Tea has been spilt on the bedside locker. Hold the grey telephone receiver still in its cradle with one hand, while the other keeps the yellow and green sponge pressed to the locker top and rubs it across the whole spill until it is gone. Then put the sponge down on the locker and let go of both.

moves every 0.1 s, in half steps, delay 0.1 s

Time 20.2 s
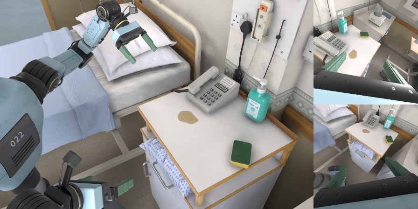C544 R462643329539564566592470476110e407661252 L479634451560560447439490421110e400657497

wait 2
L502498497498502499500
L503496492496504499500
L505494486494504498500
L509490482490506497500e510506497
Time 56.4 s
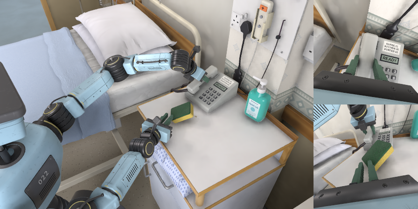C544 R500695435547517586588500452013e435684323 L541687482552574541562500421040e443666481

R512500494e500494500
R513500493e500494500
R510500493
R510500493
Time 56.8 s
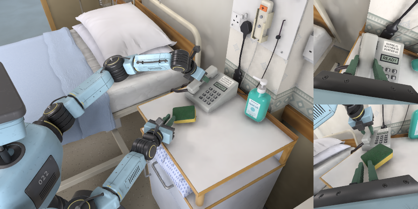C544 R503695433547517586588500452013e435682323 L541687482552575541562500421040e443666481

R513502493500502500500
R512502494
R507500498
hold
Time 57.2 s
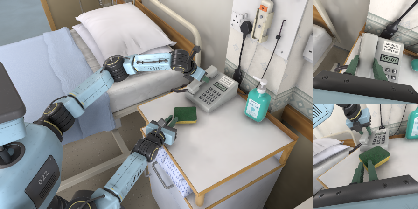C544 R505695432548517586587500451013e435684323 L541687482552575541562500421040e443666481

hold
hold
R500498500
R500494497
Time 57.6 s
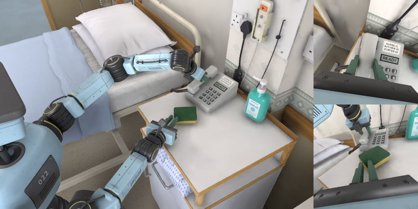C544 R505695432548517586587500451013e435684323 L541687482552575541562500421040e443666481

R499492494
R496488492500500500511e503478490 L502502501500500500531e498500499
R491482483e505466474 Le497496500
R485478471499498502523e505478454 L498496499
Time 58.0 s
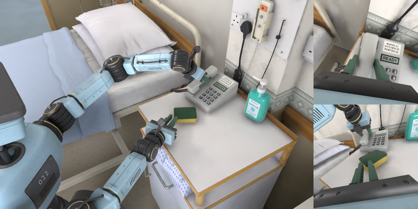C544 R504692429548517586587500451024e436679320 L541688482552575541562501421062e443666481

R479474459496500502500e508502443 L492476491
R480474447495502504512e505506434 L484458485
R483476429491506506500e501488423 L477448477
R485480418486508509513 L474452475
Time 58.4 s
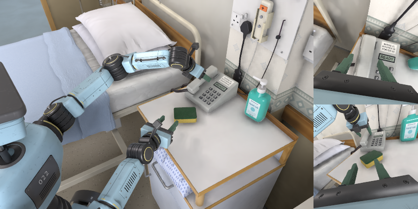C544 R500687417549522584586500449049e437679305 L538680479553574541562500421071e442664481

R488480413483510512500 L477466477500504500500
R488482413483510512512 L481482478499510502508
R487484412483508512500 L477486465499520502500
R487482412483508512511e478450436 L468486450499528504508
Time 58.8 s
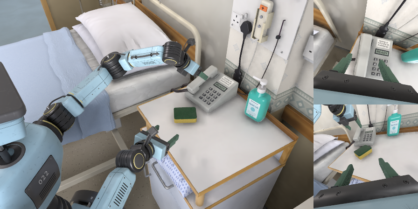C544 R497683398553536577582501443074e434670289 L532674473555575536555500416079e440663483

R489482416483508512500 L460490437499532504500
R490486424484508511504 L457494432498534503504
R492490444487506507500 L455502430498536506500
R495492464492504504500 L455508430498536506500
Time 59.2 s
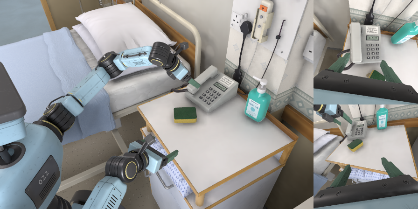C544 R494679381554549569579500438090e430662278 L523673458560577521531501405090e436665487

R498496483496502502500 L457516432498536506500
L458522433498536503500
L461526435498534503500
L463526439498530506500
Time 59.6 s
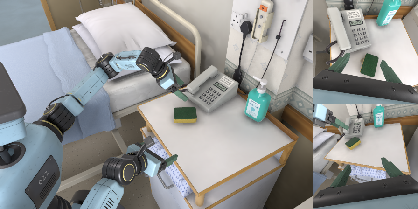C544 R494679379554550567578500437090e429661277 L514677445561579505508501400090e433667489

L471522455499524504500
L480516470499518502500
L489508484
hold
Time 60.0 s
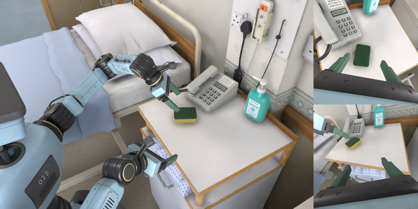C544 R494679379554550567578500438090e429661277 L508681436559581495491500400090e431669490

hold
hold
L509518504500496500500
L517540508500492500500
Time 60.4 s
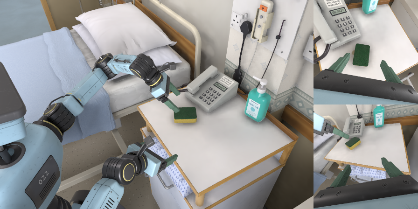C544 R494679379554550567578500438090e429661277 L509681436559581495492500400090e431669490

L520554510500490503500
L523558510500490503500e499506502
L522556507500494500500e500504500
L520548503
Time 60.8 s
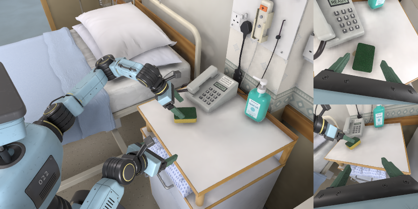C544 R494679379554550567578500437090e429661277 L514695438558581499499500400090e431671490

L516542502
L514532501
L507516500
hold
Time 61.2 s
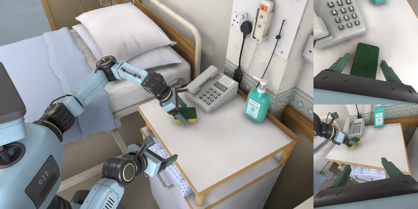C544 R494679379554550567578500437090e429661277 L517702438558581499499500400090e432673490

L498500499
L500500500500498500460
L500500500500498500460
L500500500500500500460
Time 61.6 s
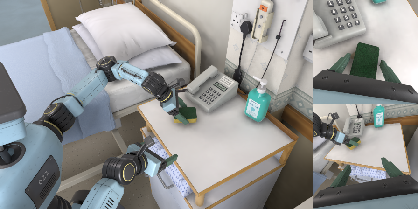C544 R494679379554550567578500438090e429661277 L517702438559581500500500400079e432673490

L500500500500502500466
hold
hold
hold
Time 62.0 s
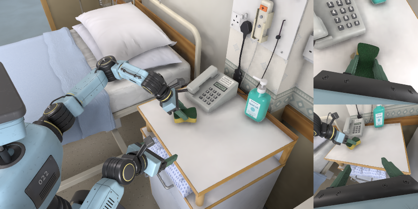C544 R494679379554550567578500438090e429661277 L517701438559581499499500400040e432673490

hold
L500504500
L500508500
hold
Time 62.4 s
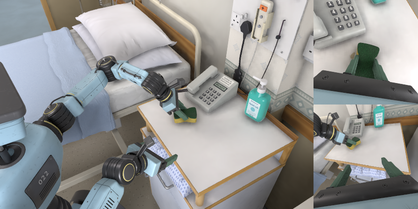C544 R494679379554550567578500438090e429661277 L517702438559581499499500400040e432673490

hold
hold
L499506517
L497506533
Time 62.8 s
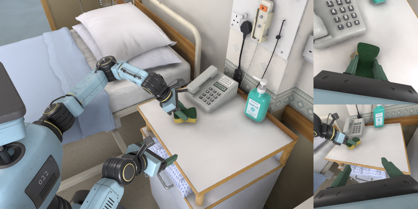C544 R494679379554550567578500438090e429661277 L517702439559581499499500400040e431673491

L496506542
L495504539
L499504517
L504504495
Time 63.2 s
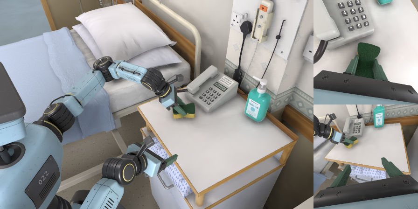C544 R494679379554550567578500438090e429661277 L516702446559581499499499400040e427675493

L508504473
L511504456
L512504444
L512504441
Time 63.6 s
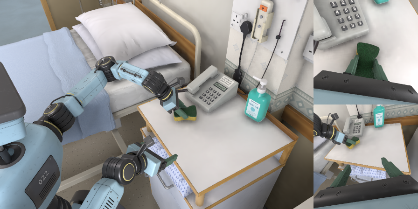C544 R494679379554550567578500437090e429661277 L518702438559581499499500400040e433673490

L511504443
L511502446e532478474
L510502454e528482476
L505502466
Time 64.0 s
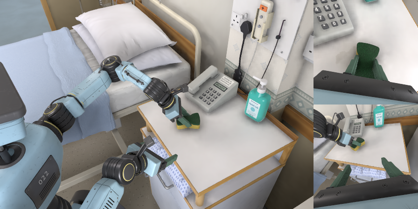C544 R494679379554550567578500437090e429661277 L520702428559581500499500400040e438670486

L503504482
hold
hold
hold
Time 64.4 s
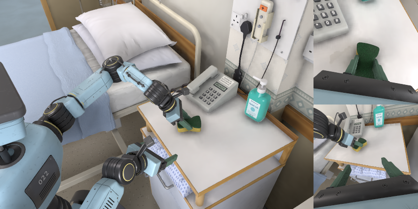C544 R494679379554550567578500438090e429661277 L520702425559581500499500400040e441669483

L502500497
L502498497500500500540
L501498496500500500540
L500500497500500500540
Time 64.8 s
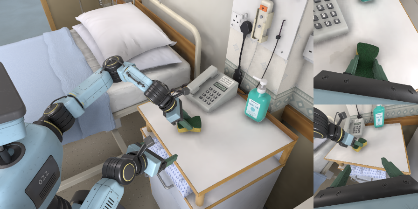C544 R494679379554550567578500438090e429661277 L520702425559581500500500400040e441668483

L501500498500500500540
L501500498500500500540
L500500500500500500530
L500500500
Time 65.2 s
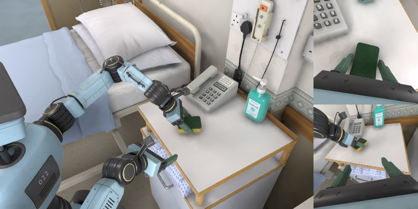C544 R494679379554550567578500438090e429661277 L520702425559581500500500400089e441668483

hold
L500496500
L493480500
L484462501
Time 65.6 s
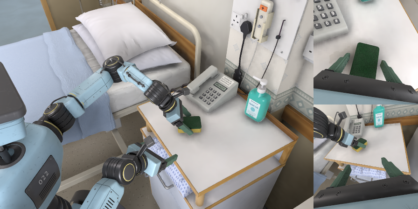C544 R494679379554550567578500438090e429661277 L519700424559581500499500400090e441668483

L476450502
L470444500
L464438498
L456440499499500502500
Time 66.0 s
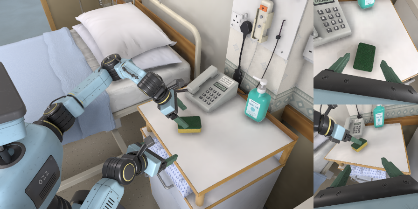C544 R494679379554550567578500438090e429661277 L513688425559581500500500400090e439665484

L447444497
L444448498
L456458499
L471472498
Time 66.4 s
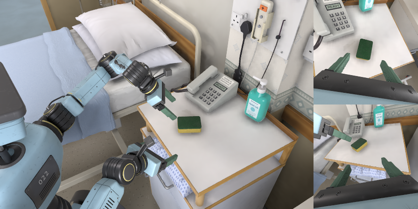C544 R494679379554550567578500438090e429661277 L503677424559581500500500400090e437663485

L486488499e493490502
hold
hold
hold
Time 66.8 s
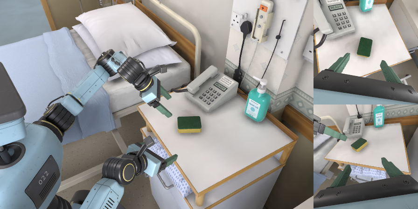C544 R494679379554550567578500438090e429661277 L500675424558581500500500400090e436661485

hold
hold
hold
hold
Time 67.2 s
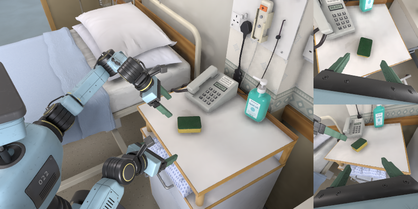C544 R494679379554550567578500438090e429661277 L500675424558581500500500400090e436661485

hold
hold
hold
hold
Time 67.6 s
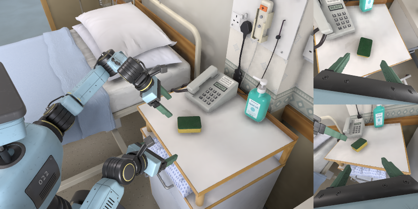C544 R494679379554550567578500438090e429661277 L500675424558581500500500400090e436661485

hold
hold
hold
hold
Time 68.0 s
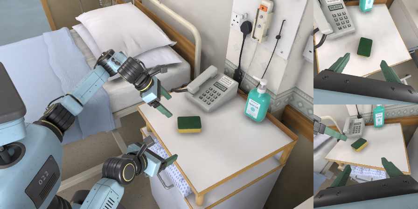C544 R494679379554550567578500438090e429661277 L500675424558581500500500400090e436661485

done
